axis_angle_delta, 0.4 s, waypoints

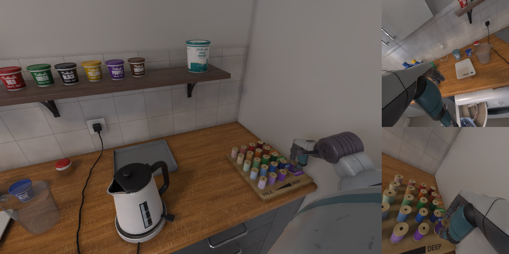R 275 -768 97, 9 -12 -99, 66 -73 15, 12, tips 23 35 153, 23 79 155, 9 56 79. L 447 455 326, 0 0 -100, -100 0 0, 119, tips 21 14 152, 30 -130 154, 6 -130 154. Base. Head -39 32. Camera 119 -57 632, 66 -54 -52, -64 -77 0

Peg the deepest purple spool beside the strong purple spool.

right position: 0.0 0.0 -3.4; gripper: 1.3; thumb: 0.0 -0.1 0.0; index: 0.0 0.1 0.0; middle: 0.0 0.0 0.0
left position: 0.0 0.0 0.0
base: 0.0 0.0 0.0
